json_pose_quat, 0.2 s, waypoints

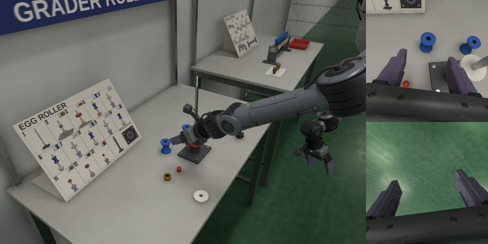R 84 63 640, -40 -8 -91, 69 -69 -24, 94. L 632 386 874, 70 -33 -63, -42 -91 0, 67. Base. Camera 336 1112 1450, 31 -78 -55, -93 -37 0
{"right": {"position": [0.084, 0.063, 0.640], "rotation": [0.045, -0.896, -0.393, 0.202], "gripper": 0.094}, "left": {"position": [0.632, 0.386, 0.874], "rotation": [0.095, 0.882, -0.195, 0.418], "gripper": 0.067}, "base": [0.000, 0.000, 0.000]}

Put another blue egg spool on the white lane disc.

{"right": {"position": [0.084, 0.062, 0.640]}, "left": {"position": [0.674, 0.368, 0.859], "rotation": [0.105, 0.875, -0.214, 0.421]}}
